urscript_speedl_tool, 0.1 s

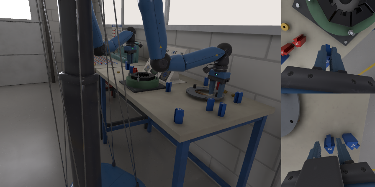R 408 310 897, 0 100 0, 52 0 -85, 42. L -71 252 1402, 0 100 1, -59 1 -81, 14. Base. Camera 402, 1 34 94, 100 -4 0

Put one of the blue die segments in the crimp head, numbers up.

speedl(in_tool([0.000, 0.000, 0.000, 0.00, 0.00, 0.00]), a=5) # right
rq_move(140) # right
speedl(in_tool([0.262, 0.010, -0.025, -0.04, -0.04, -0.98]), a=5) # left
rq_move(235) # left
set_base([0.000, 0.000, 0.00])
